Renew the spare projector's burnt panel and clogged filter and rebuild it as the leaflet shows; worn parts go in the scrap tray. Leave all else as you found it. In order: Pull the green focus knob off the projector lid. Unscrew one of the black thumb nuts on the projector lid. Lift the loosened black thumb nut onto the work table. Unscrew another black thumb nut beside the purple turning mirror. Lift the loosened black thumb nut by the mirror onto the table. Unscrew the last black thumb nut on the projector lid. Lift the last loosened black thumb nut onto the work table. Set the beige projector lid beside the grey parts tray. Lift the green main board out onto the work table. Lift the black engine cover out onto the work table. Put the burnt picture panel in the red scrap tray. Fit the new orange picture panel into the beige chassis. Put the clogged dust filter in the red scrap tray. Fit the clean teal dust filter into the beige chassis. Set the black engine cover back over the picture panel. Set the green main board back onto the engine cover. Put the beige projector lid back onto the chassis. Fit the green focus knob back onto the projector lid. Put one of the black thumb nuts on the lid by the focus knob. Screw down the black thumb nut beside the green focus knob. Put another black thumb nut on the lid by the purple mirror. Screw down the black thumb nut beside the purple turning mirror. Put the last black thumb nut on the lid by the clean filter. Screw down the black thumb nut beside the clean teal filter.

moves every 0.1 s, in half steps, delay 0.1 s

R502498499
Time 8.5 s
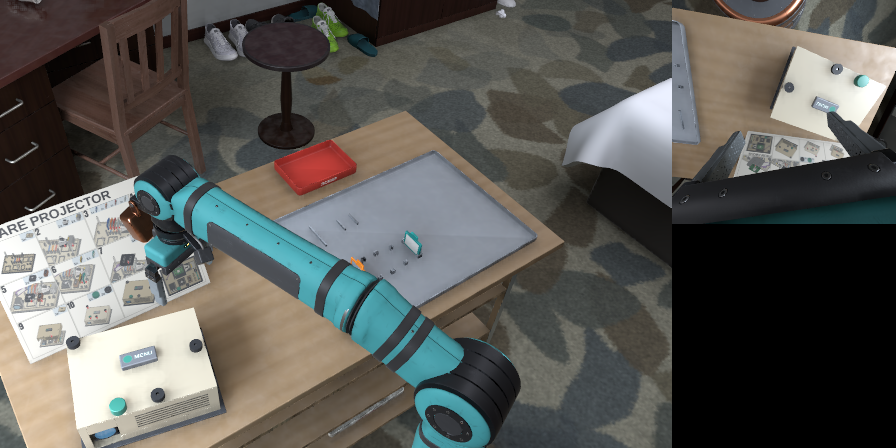C547 R443738432500600500445500417110

E506491
E519469
E533447
E538438
E530451
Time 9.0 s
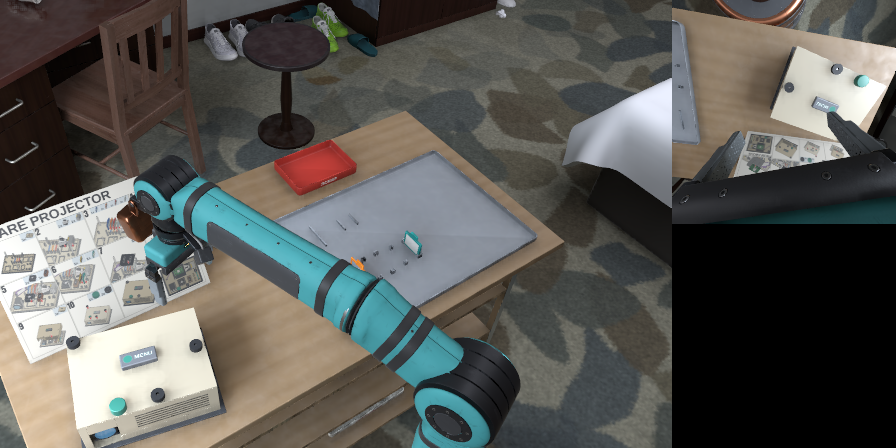C547 R443738432500600500445500417110

hold
hold
hold
hold
hold
hold
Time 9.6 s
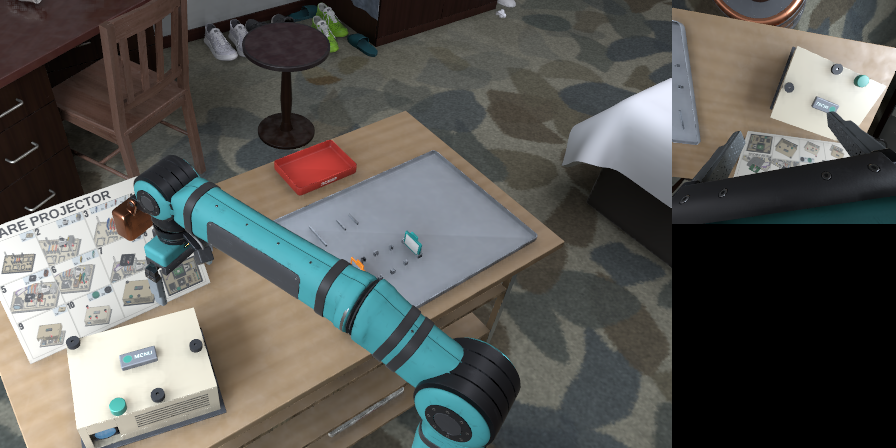C547 R443738432500600500445500417110

R486512476500510500460
R467530450500520500460
R448546424500530500460
R439554411500536500467
R436558405501540502500
R434560403501540501500
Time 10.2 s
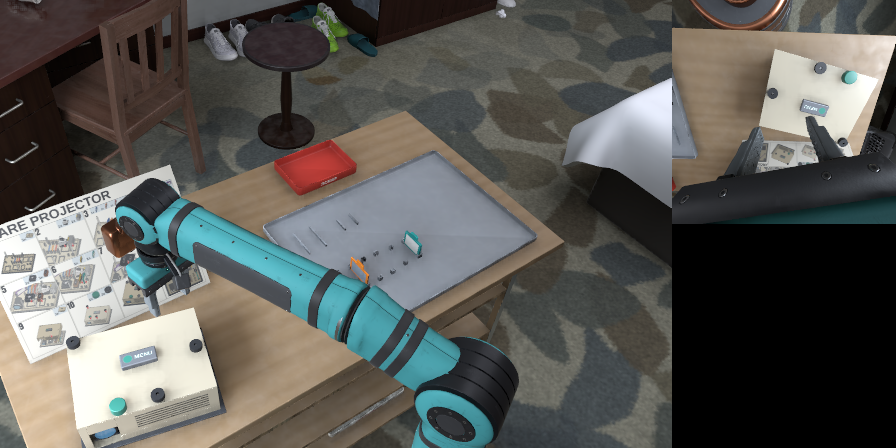C547 R436744422501600500433500426047

R433562403499540501500
R431562403499540502500
R434566406499540502500
R438570409499538502500
R453572427499530502500
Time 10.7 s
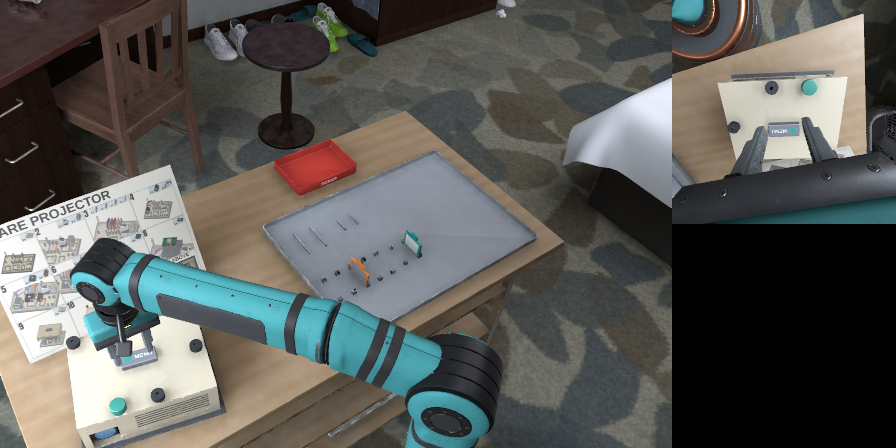C547 R421758401501600501414501449047

R467570447499522502500
R482550472
hold
hold
hold
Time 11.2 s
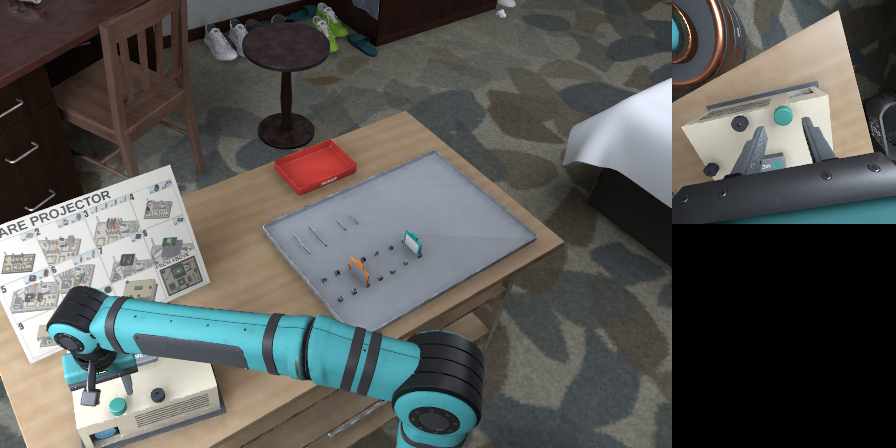C547 R414771391500600501407500462047

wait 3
R504496500
hold
hold
R503518499
R504540500
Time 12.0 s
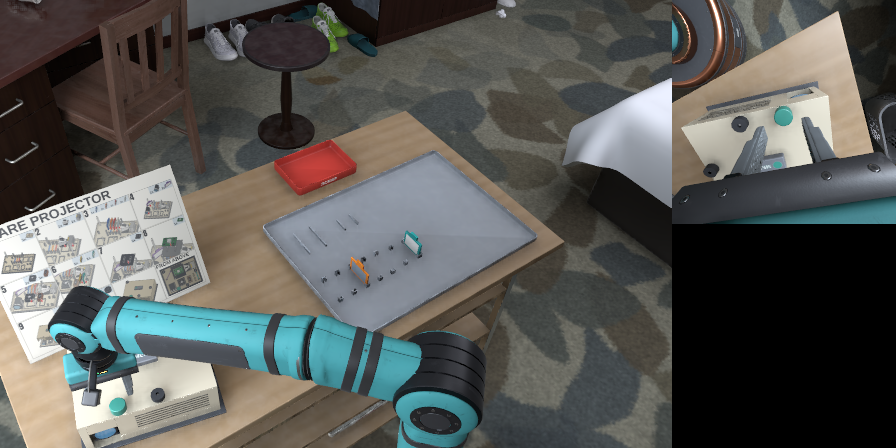C547 R414771391500600500407500462047

R504558500
R504558500
R502542501
R502522501500500500470
hold
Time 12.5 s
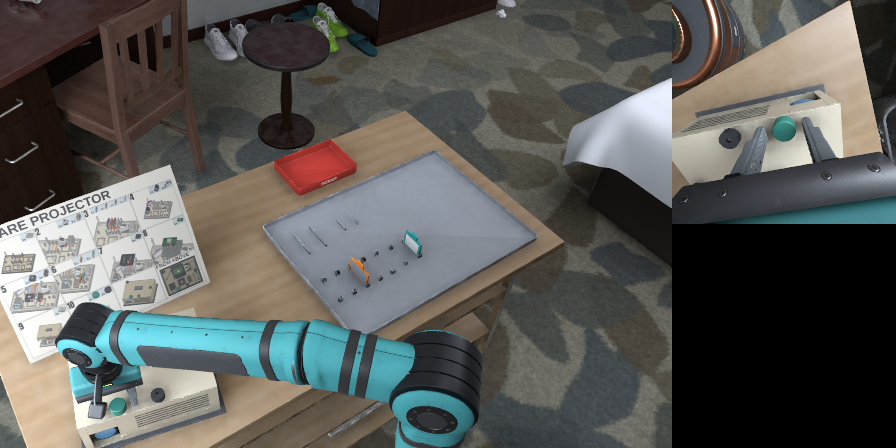C547 R414781391500600500407500462047

hold
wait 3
R503492499
R503484499
R503476499
R503470499
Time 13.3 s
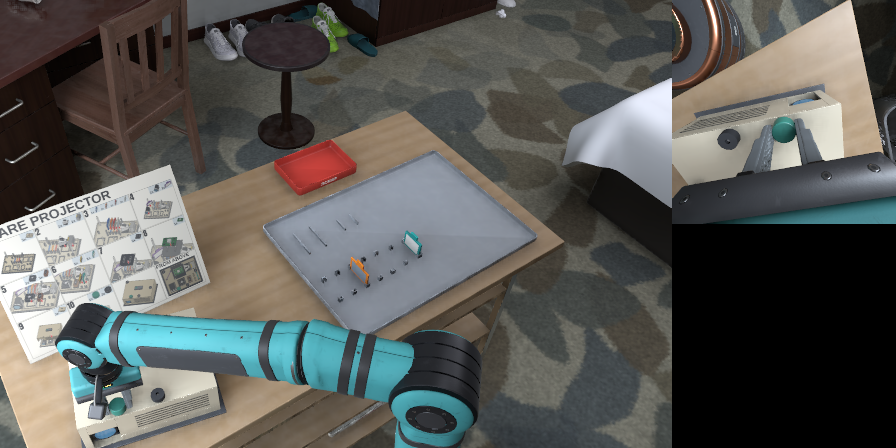C547 R415781391500600500407500462029

R502480501498500499500
R502488501
hold
hold
R507478503500504500500
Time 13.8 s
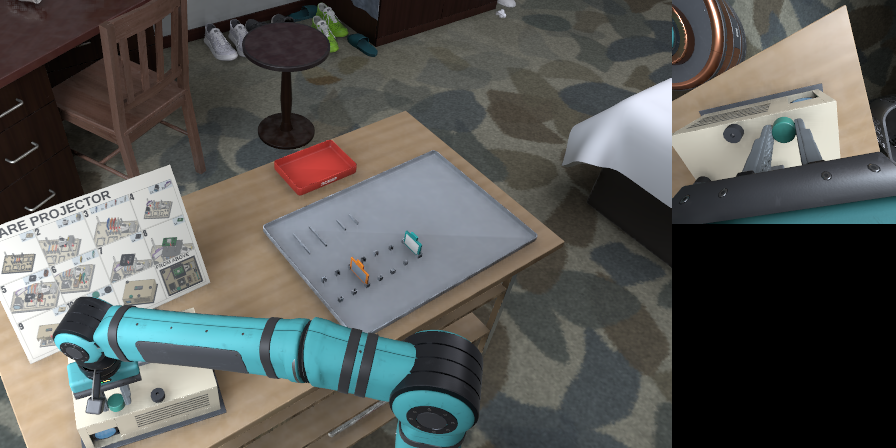C547 R414778391500600499407500462029

R517458511500510500500
R547450532502530501500
R577460555502552501500
R604482573500570500500
R615500579500578500500
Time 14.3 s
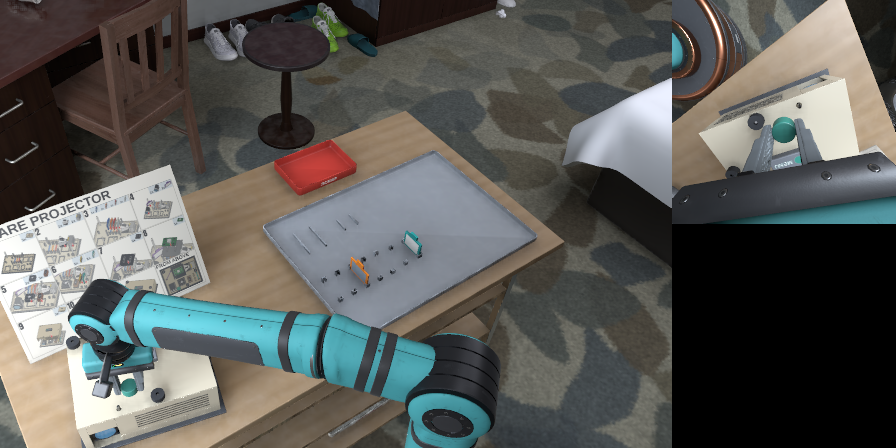C547 R423771397500600500402500482029

R618516582500578498500
R619520581502578498500
R617522582502580498500
R617522583502580498500
R618522584501580497500
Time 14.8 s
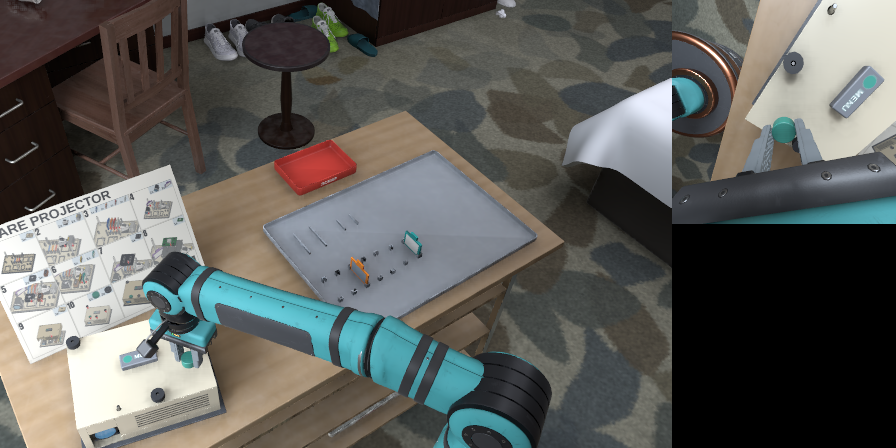C547 R447774414499600499408500539029

R619524582501578497500
R616532580502578499500
R609546576503574497500
R593574565503562497500
R571598549502548497500
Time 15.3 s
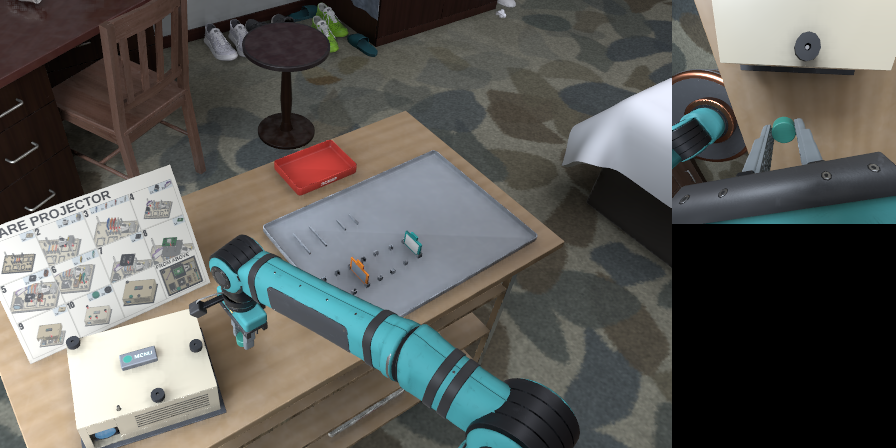C547 R471781431499600499443500582029

R543616529501528498500
R522616514501514498500
R509594504
R504562500
R503530499
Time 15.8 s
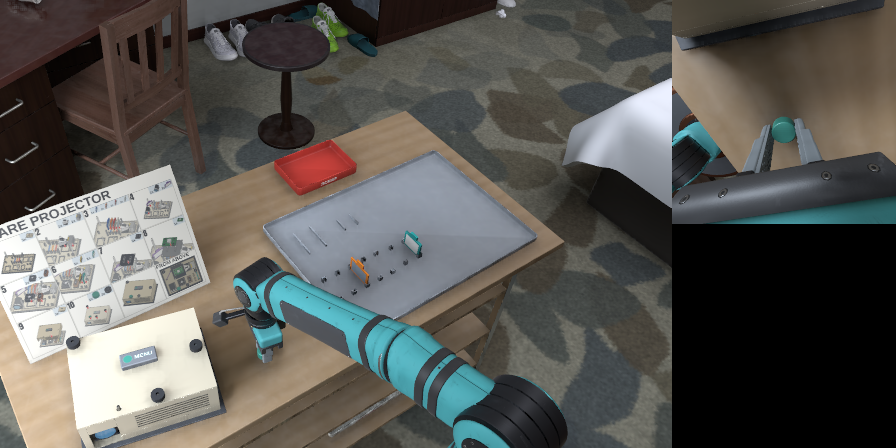C547 R478804436501600499458501591029

hold
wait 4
R501498498
R499498497
hold
hold
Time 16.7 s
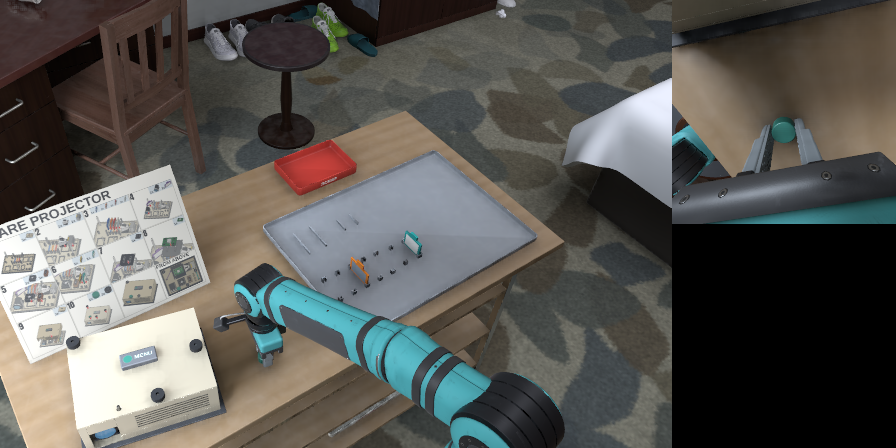C547 R478806436501600500458501591029

hold
R503498499500500500519
hold
hold
hold
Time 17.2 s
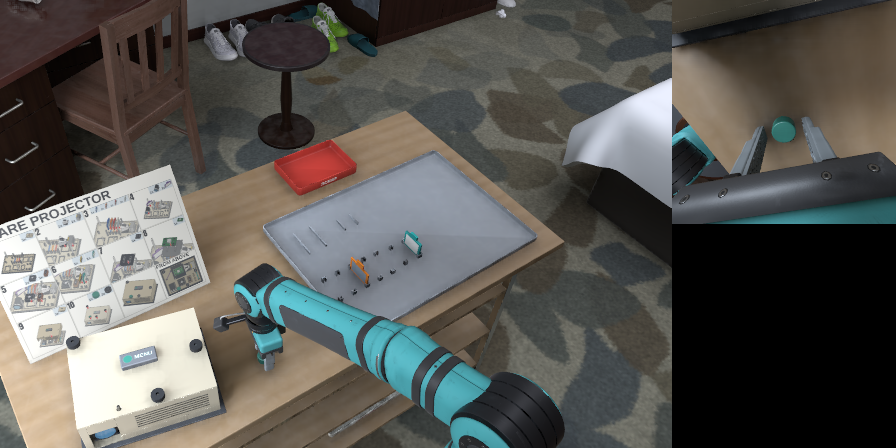C547 R478806436501600500458501591048

R501492498
R501466498
R499434497
R493400492501502503500
R483384484502506501492
R464386468500512500500
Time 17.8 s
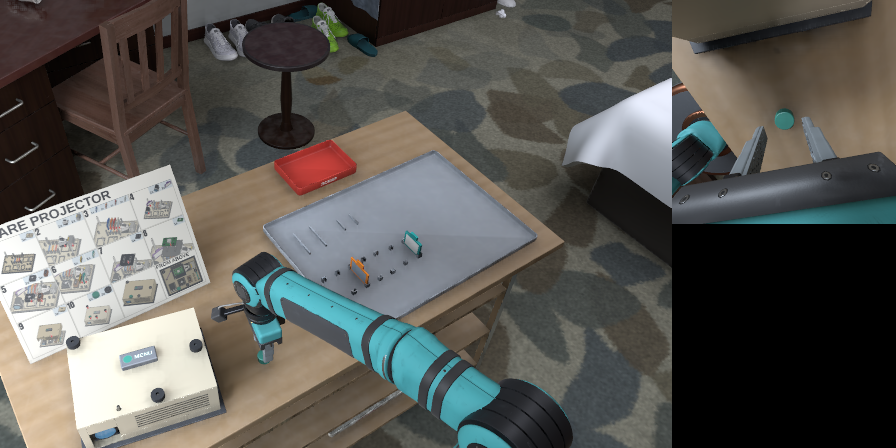C547 R477795435500600500459500591046

R443402451500518500500
R423424435498522499500
R411444424499526502500
R404460417497528501500
R401470413497528501500
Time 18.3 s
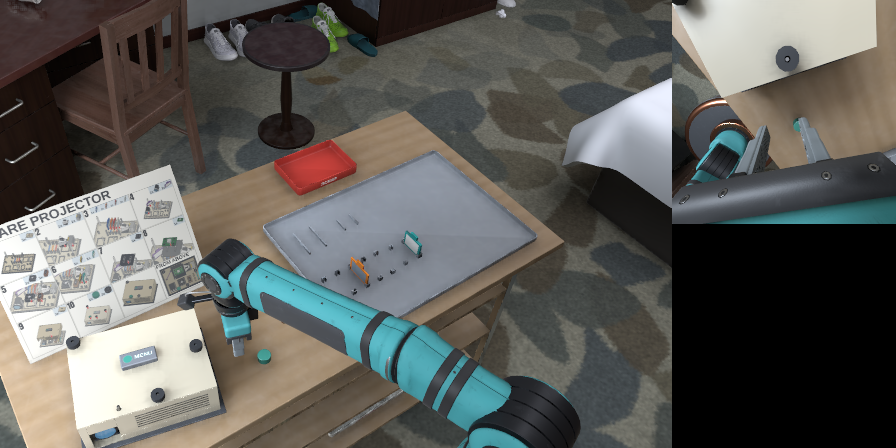C547 R464777424500600501472500596040

R399474413498528499500
R399476412500528500500
R400480413500530502500
R403488414498528502500
R416508426498524502500
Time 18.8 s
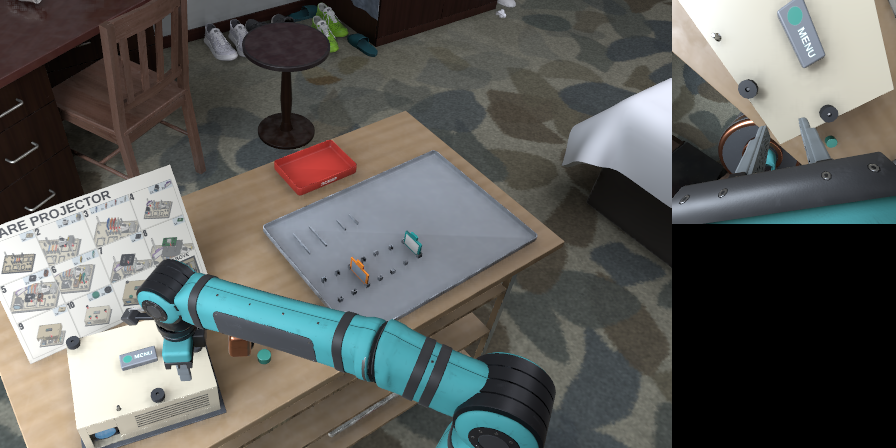C547 R442772406501600501493499600040

R435526443498518502500
R462526466498512502500
hold
R496504494
hold
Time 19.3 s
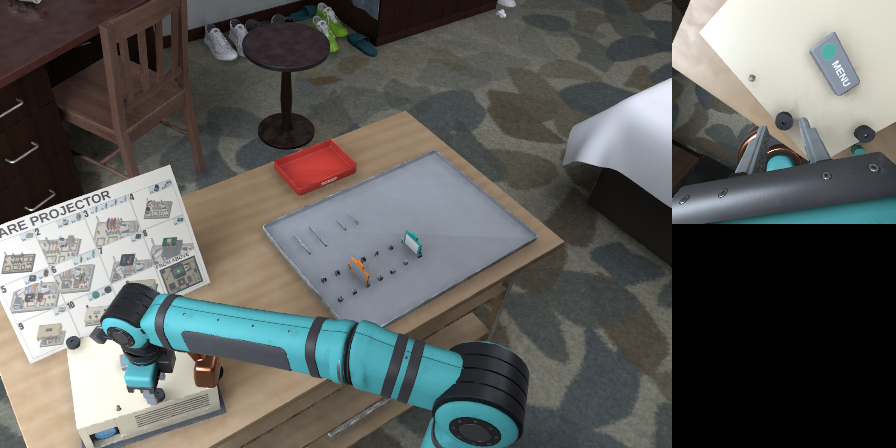C547 R432776397500600500504500600040

hold
hold
R502520500
R502538502
R502540502
hold
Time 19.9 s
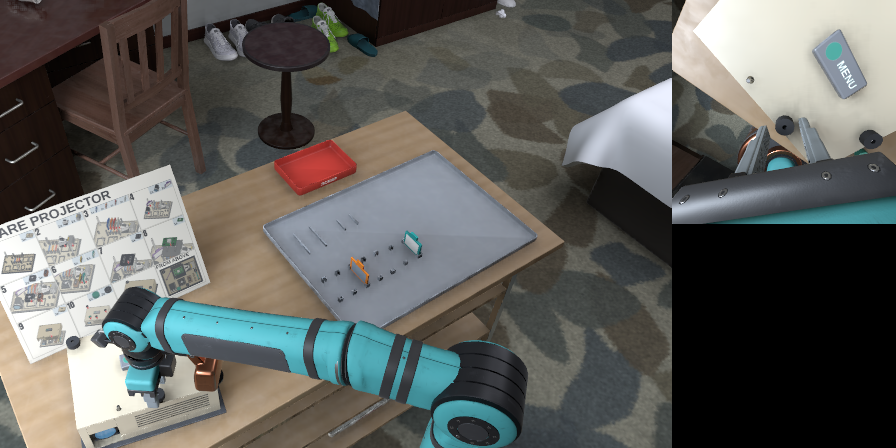C547 R432780397500600500504500600040

R502506500
hold
R502498498500500500472
hold
hold
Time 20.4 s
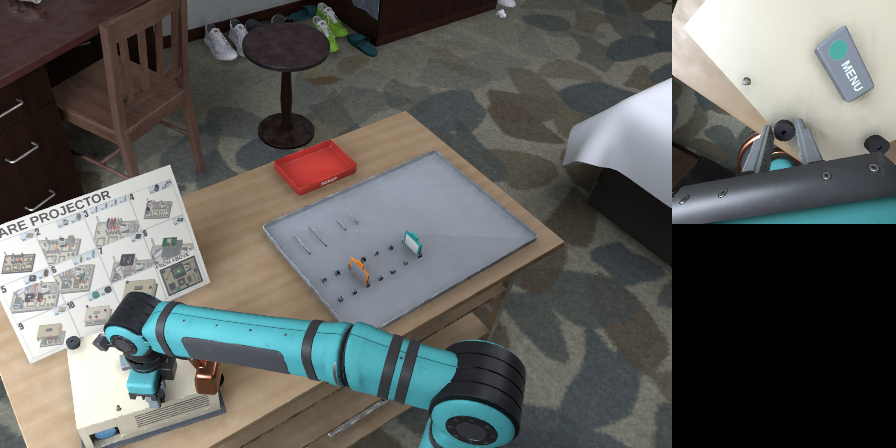C547 R432782397500600500504500600024

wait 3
R502498500500454500500
R502498500500408500500
R502498500500372500500
R502498500500364500500
R502498501500362500500
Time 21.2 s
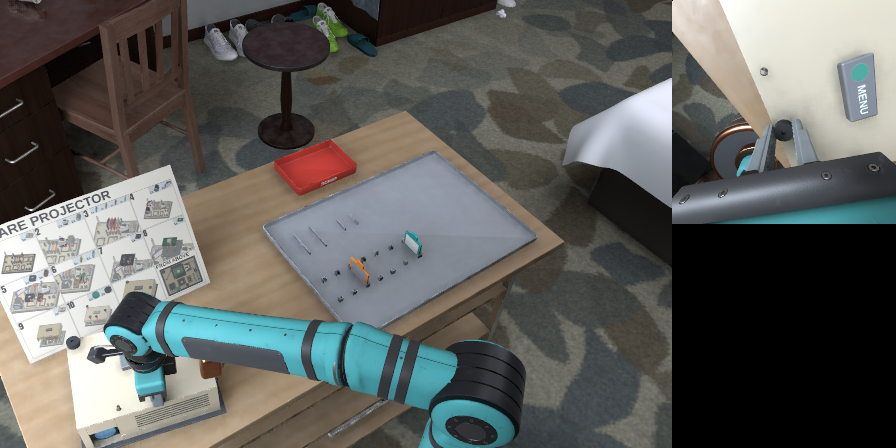C547 R432782397500600499464501593023

R500498500500362500500
R500498500501362501500
R500498500501362502500
R500498500501360502500
R500498500500360502500
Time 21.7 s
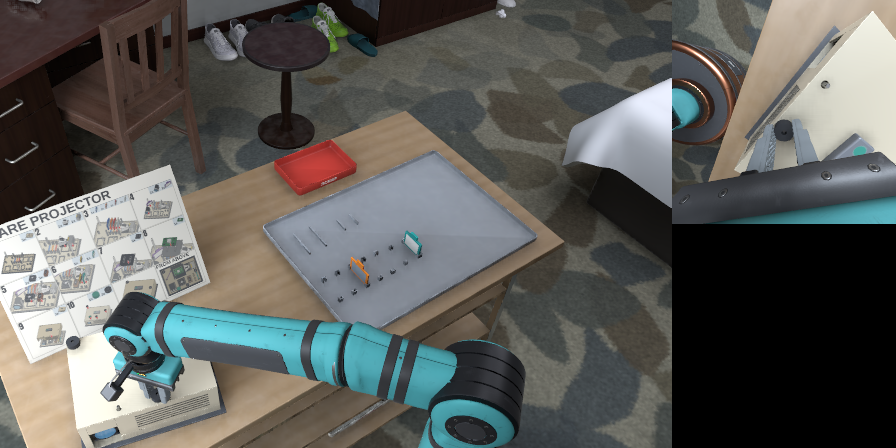C547 R432782397501600500402501518023

R500498500500360502500
R500498500500362502500
R500498500499362502500
R500498500499362502500
R500498500498362501500
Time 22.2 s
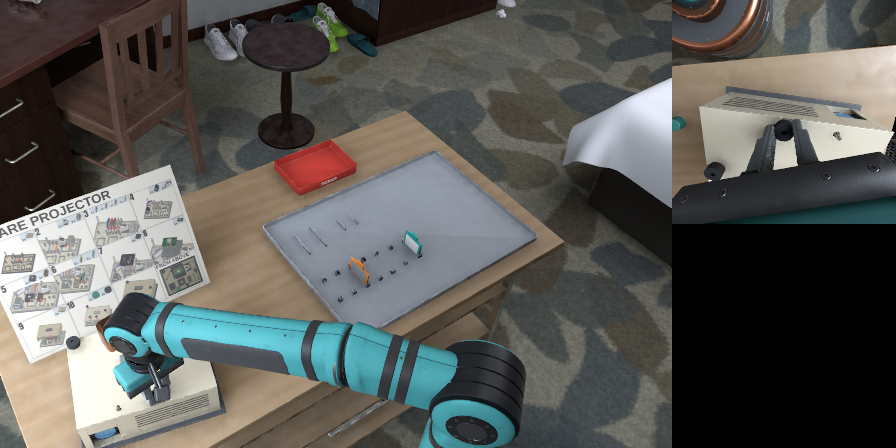C547 R432782397501600500434501425023

R500498500498360501500
R499498498498360501500
R500498498498360500500
R500498498498362500500
R499498497498362499500
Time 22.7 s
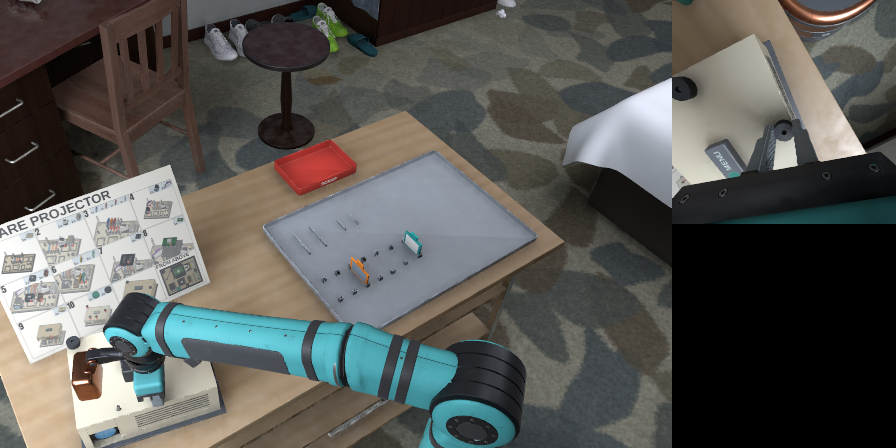C547 R432782397500600500531500405023

R499498497497362501500
R500498497497362500500
R500498497497362500500
R501498497498360501500
R501498498498360500500
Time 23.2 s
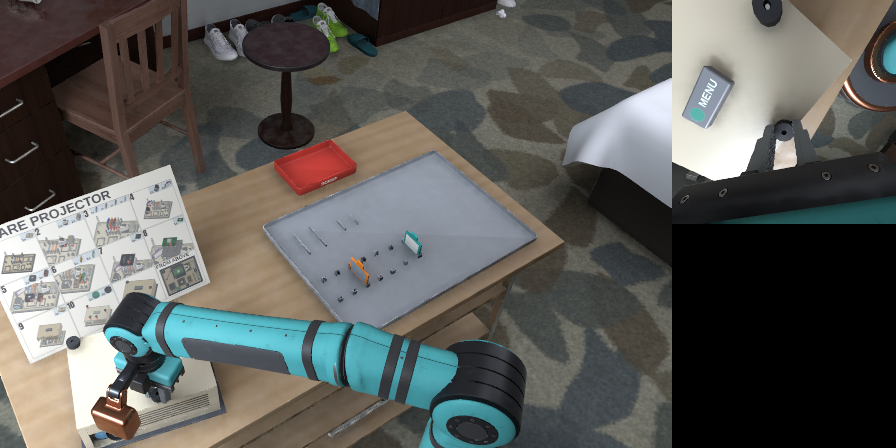C547 R432781397500600500597500477023

R500498498498360500500
R500498498500362500500
R501498498500370500500
R501498498500408500500
R501498499500458500517
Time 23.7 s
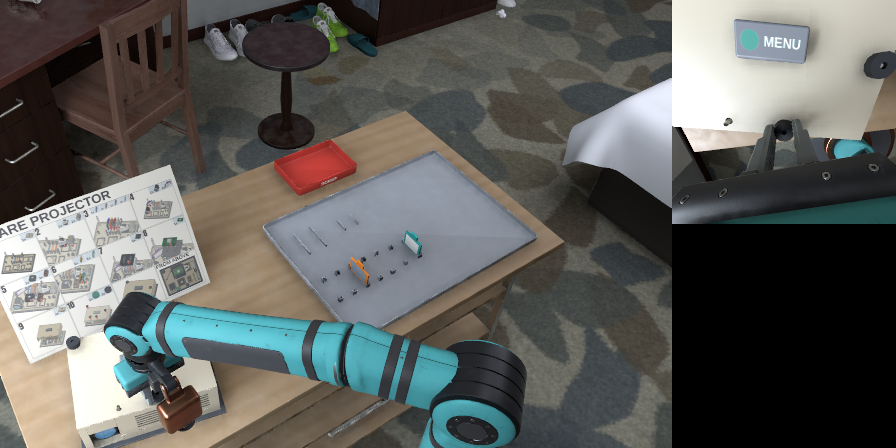C547 R432781397500600500570500571023

R502498499500530500500
R502498499500588500500
R502496499500626500500
R501496499500638500500
R503498499500640500500
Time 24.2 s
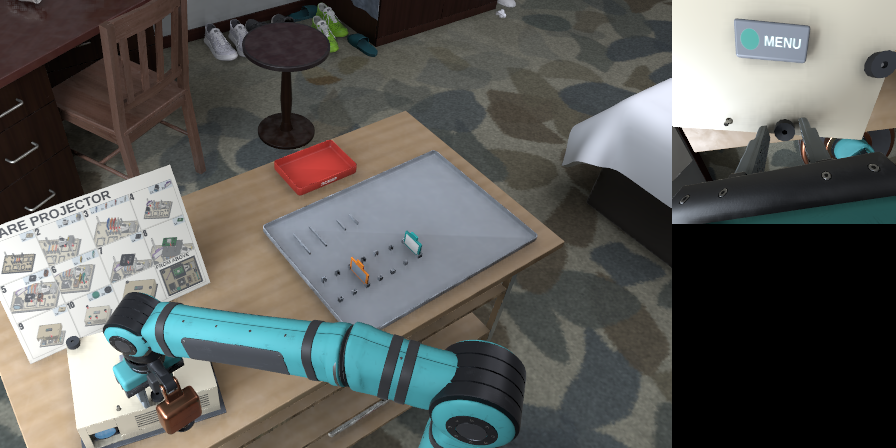C547 R431781397500600500583500556040

R502498501500640500500
R502498500500642500500
R502498500500642500500
R502498500500642502500
R502498499501640502500
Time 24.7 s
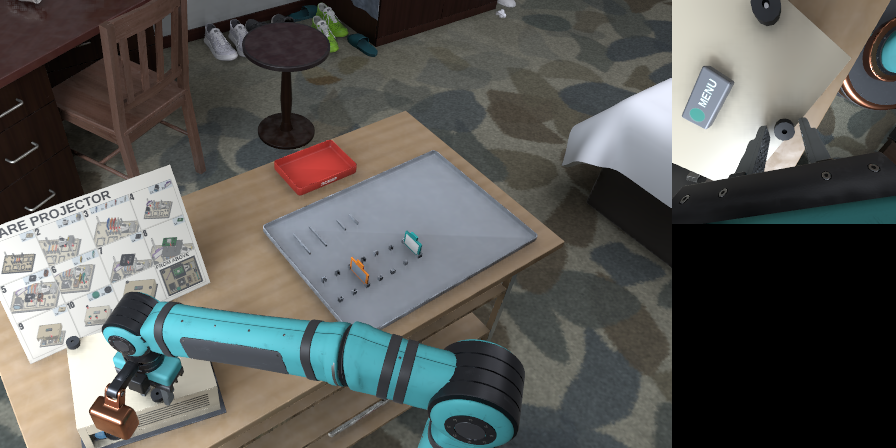C547 R431781397501600500590499456040

R502498499501640502500
R503498500500640500500
R503498499500640500500
R502498501500640500500
R502496500502640500500
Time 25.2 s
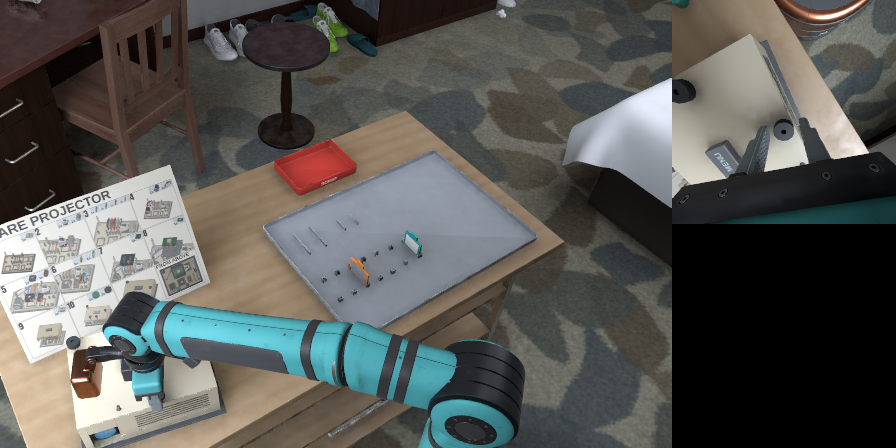C547 R431781397501600500508499400040

R502498500502640500500
R502498499502640499500
R502498499500642500500
R501498499500642500500
R501496498500642500500
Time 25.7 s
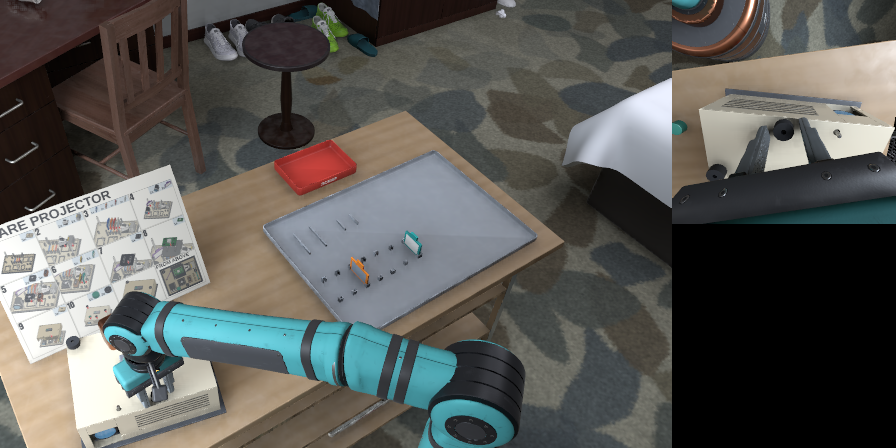C547 R431781397500600500418500443040

R503498499503640499500
R502498500502632498500
R502498500500594500500
R502498500500550500500
hold
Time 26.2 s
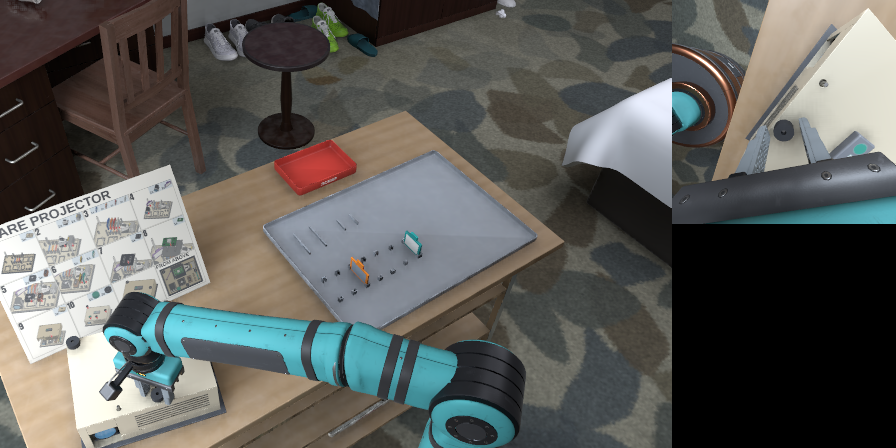C547 R431781397500600500407500536040

R502498499
hold
hold
R502498499500454500472
R502498499500406500500
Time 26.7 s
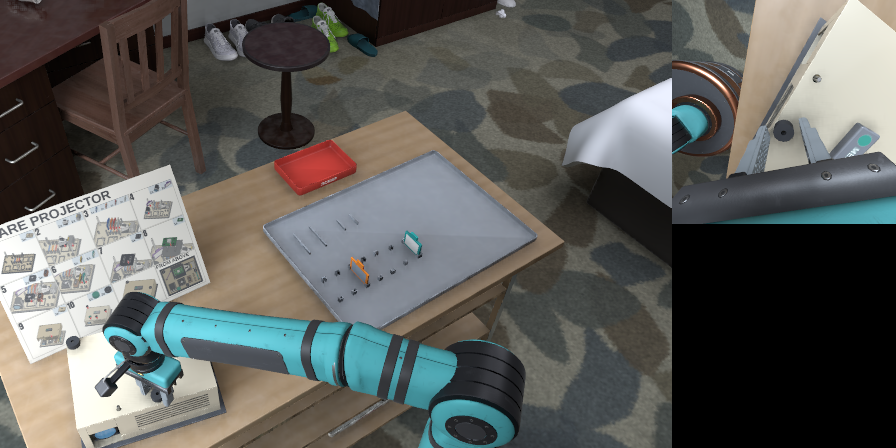C547 R431781397500600500409500542040

R502498499500370500500
R500498500500360500500
R500498500500360502500
R500498500500360500500
R500498500499360502500
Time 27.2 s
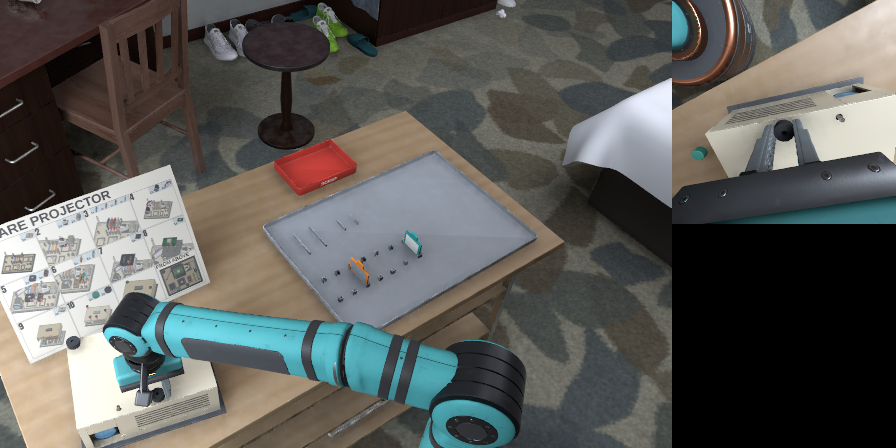C547 R432781397501600500412501453025

R500498500499358502500
R500498500499358501500
R500498500498358501500
R500498500498360501500
R500498500498360500500
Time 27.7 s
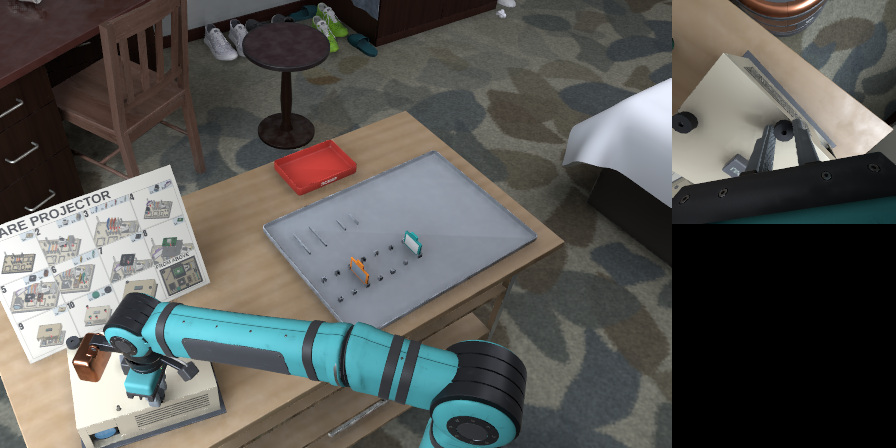C547 R432781397500600501497501400025

R500498498498360500500
R501498498498358499500
R499498497498358499500
R500498497498358499500
R499498498499360498500
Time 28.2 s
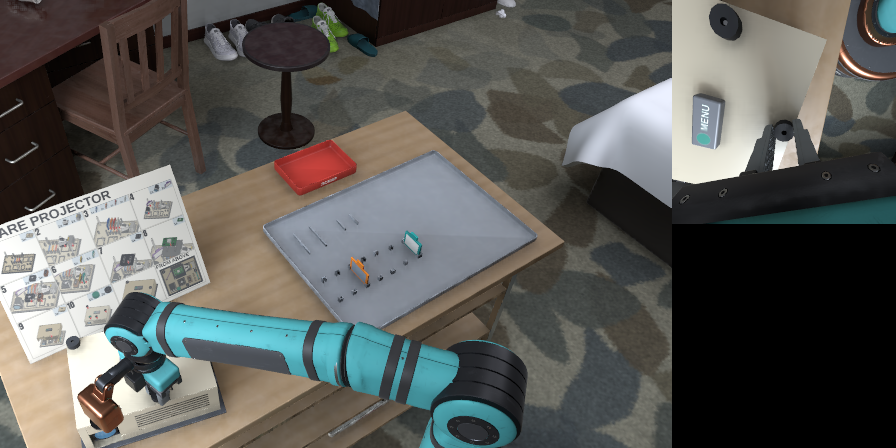C547 R432781397500600501585501447025

R499498498499360498500
R500498498500360498500
R500498498500358498500
R500498498500358498500
R501498498501366498500
